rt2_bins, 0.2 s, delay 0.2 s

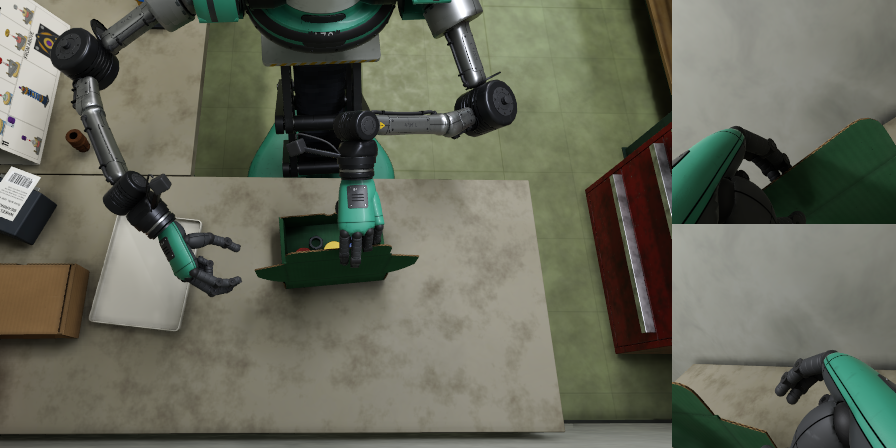R 585 -200 225, 4 82 -57, 100 -2 4, 49, tips 15 15 125, 24 78 125, 6 79 126, -10 40 66, -21 39 60. L 579 14 257, 38 -1 -92, -92 2 -38, 31, tips 15 -24 124, 23 -70 125, 6 -70 125, -10 -40 66, -22 -39 59. Base. Camera 831 -54 1111, -33 5 -94, 7 100 3

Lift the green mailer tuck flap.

0 128 128 128 128 128 128 124 128 128 128 128 128 128 128 128 128 128 128 128 128 128 128 128 128 128 128 128 128 193 128 125 128 128 132 128 128 132 127 128 128 128 128 128 128 128 128 128
